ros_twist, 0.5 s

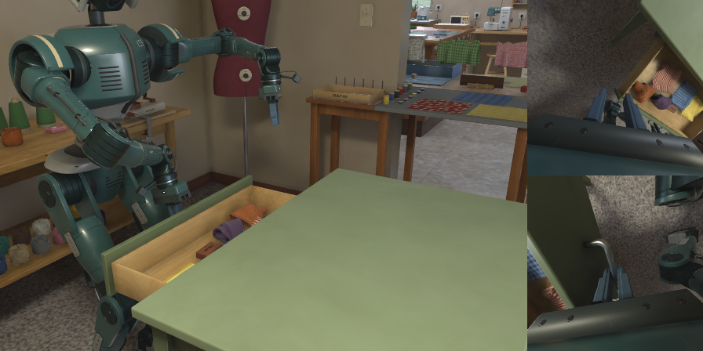R 285 -3 711, 30 1 -95, -95 1 -30, 10. L 362 398 939, 17 -10 -98, 41 -90 16, 31. Base. Camera 1233 -976 1362, -52 78 -35, 83 55 -2

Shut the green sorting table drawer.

right_twist: {linear: {x: 0.013, y: 0.000, z: -0.001}, angular: {x: -0.01, y: -0.04, z: 0.00}}
right_gripper: {position: 0.000}
left_twist: {linear: {x: 0.000, y: 0.000, z: 0.000}, angular: {x: 0.00, y: 0.00, z: 0.00}}
left_gripper: {position: 0.031}
cmd_vel: {linear: {x: 0.000, y: 0.000}, angular: {z: 0.000}}
